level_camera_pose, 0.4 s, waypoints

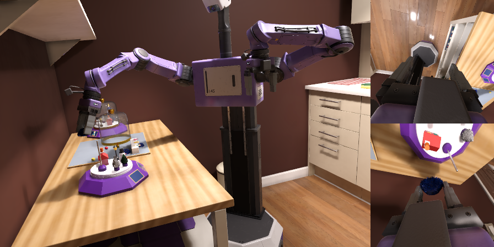R -425 238 995, -29 91 -31, 72 0 -69, 54. L 280 156 1021, 0 100 0, -96 0 -28, 94. Base. Camera 459, -3 24 97, 99 10 0
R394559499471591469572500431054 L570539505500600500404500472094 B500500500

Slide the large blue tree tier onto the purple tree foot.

R407561489480591463587500451044
